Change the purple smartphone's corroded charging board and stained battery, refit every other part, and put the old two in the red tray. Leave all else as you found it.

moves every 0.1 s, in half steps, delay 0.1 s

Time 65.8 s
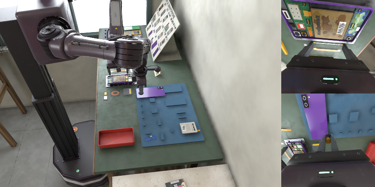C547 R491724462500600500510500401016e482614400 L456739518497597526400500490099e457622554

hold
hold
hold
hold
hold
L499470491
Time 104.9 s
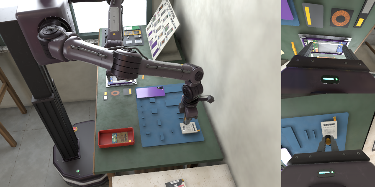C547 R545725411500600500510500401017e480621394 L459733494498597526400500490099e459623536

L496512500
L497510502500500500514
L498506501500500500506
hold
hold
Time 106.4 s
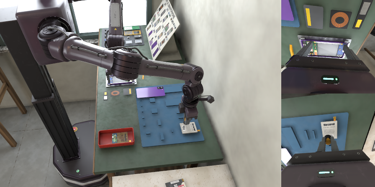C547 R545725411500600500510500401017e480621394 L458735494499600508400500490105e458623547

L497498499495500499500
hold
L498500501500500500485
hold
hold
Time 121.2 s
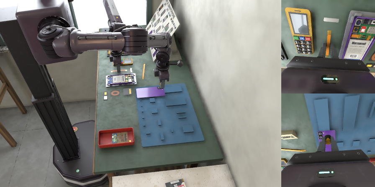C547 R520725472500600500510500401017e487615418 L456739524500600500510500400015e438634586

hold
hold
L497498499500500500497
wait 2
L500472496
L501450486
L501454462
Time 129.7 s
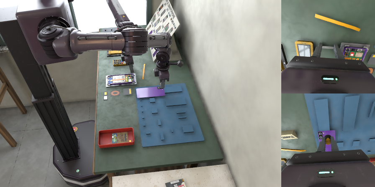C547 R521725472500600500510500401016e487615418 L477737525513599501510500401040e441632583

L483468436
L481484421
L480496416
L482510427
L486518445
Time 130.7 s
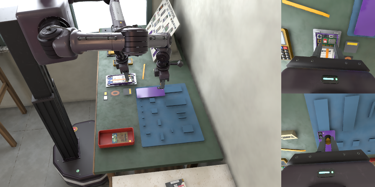C547 R520725472500600500510500401016e487615418 L471733500513599502509500400040e451635566

hold
L498504501499500498493
L498510501
L498508501500502500500
L498504501500502500514
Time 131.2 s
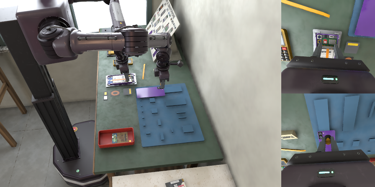C547 R520725472500600500510500401016e487615418 L471734500514599501509500400039e451635566

L497502499500500500504
hold
hold
hold
hold
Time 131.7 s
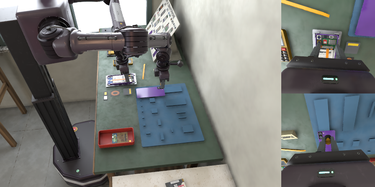C547 R520725472500600500510500401016e487615418 L471735500514599501509500400043e451636566

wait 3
L498498504
L498496504
L498494501
L497494499501500502500
L497498499499500514500e506494490
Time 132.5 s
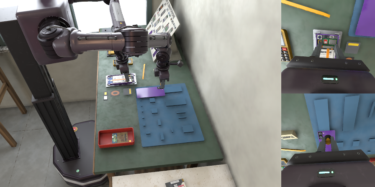C547 R520725472500600500510500401016e487615418 L471734501514599501509500400043e451635566

L498502497498498527500
L499500498498498520500
hold
hold
L497498502500500500460
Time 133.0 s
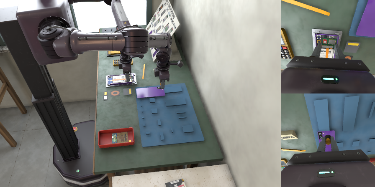C547 R521725472500600500510500401016e487615418 L471734500500600500510500400043e452635564

L497498502500500500460
L498500501499500498460
hold
L497500499500500500460
hold
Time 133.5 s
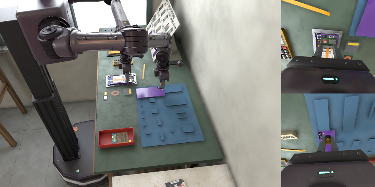C547 R521725472500600500510500401016e487615418 L471734500500600500510500400026e452635564

hold
hold
hold
L498506501
L498514501
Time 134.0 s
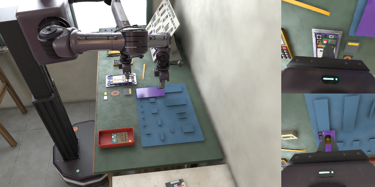C547 R520725472500600500510500401016e487615418 L471734500500600500510500400000e452635564

L497510502
L497502502
L497488502
L497474502
L498476501
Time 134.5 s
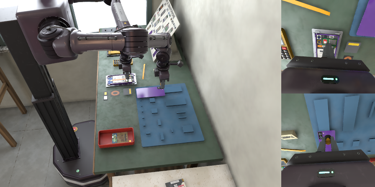C547 R521725472500600500510500401016e487615418 L471734500500600500510500400000e452635564

L497490499
hold
hold
L476492479500500500514
L452484454500500500531e513492471
L437488442e518490456
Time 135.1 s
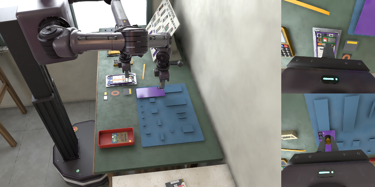C547 R521725472500600500510500401016e487615418 L469731498500600500510500400000e452634564

L433496438500500500540e520488444
L432500436500500500533e517498439
L433498435500500500537e513504436
L433500438e513494427
L435502441500500500517e509496429
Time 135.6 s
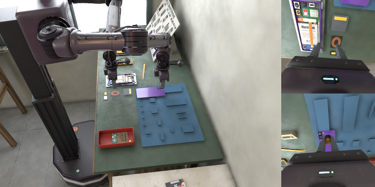C547 R521725472500600500510500401016e487615418 L451730481500600500510500400058e457633548

L445514451e501514443
L458526465
L477518481
L492506495
hold
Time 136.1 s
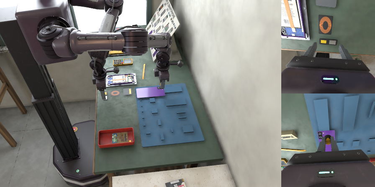C547 R520725472500600500510500401016e487615419 L439734469500600500510500400075e457635533

hold
hold
hold
L501514502
L507528503
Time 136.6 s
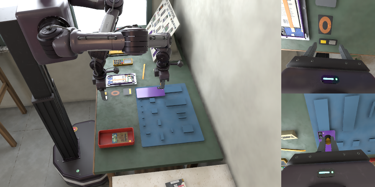C547 R520725472500600500510500401016e487615418 L439734469500600500510500400075e457636533

L507524503
L501514502
hold
hold
L497498502500500500491
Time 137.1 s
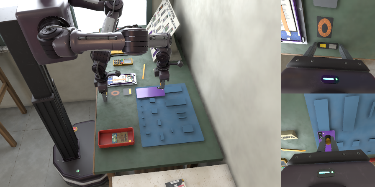C547 R521725472500600500510500401016e487615419 L440739469500600500510500400075e457638533

hold
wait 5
L498500501500500500497
hold
hold
L498470508
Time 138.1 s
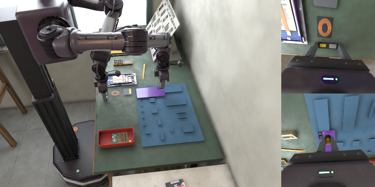C547 R520725472500600500510500401016e487615418 L440739469500600500510500400068e457638533

L502444522
L505454551
L507474578
L510488592
L511498593
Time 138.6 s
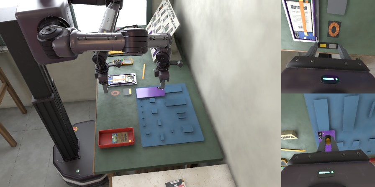C547 R521725472500600500510500401016e487615419 L441730480500600500510500400068e457632545

L507512582
L506520564e483490557
L502514534e491494531
L499504510
hold
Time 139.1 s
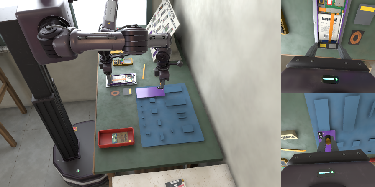C547 R520725472500600500510500401016e487615418 L444733499500600500510500400068e453629563

hold
L500502500
L500506500
L497506499
L497506499499498498506
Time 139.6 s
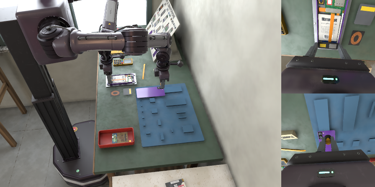C547 R521725472500600500510500401016e487615418 L444734499500600500510500400068e453629562

hold
L497500502500500500500
hold
L498500501
hold
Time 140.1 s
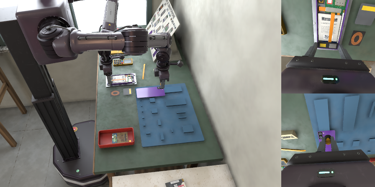C547 R520725472500600500510500401016e487615418 L444735499500600500510500401074e453630563

hold
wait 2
L497496499
L498492501500500500460
L498494501500500500460
L498498501500500500460
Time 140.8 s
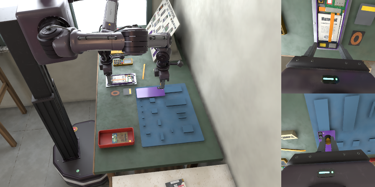C547 R520725472500600500510500401016e487615418 L444734499500600500510500401074e453629563

hold
L497498499500500500460
L497498499500500500460
L497500499500500500466
L498500501
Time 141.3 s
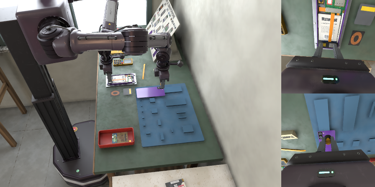C547 R521725472500600500510500401016e487615418 L444734499500600500510500401034e453629563

hold
hold
hold
hold
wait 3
L498506501
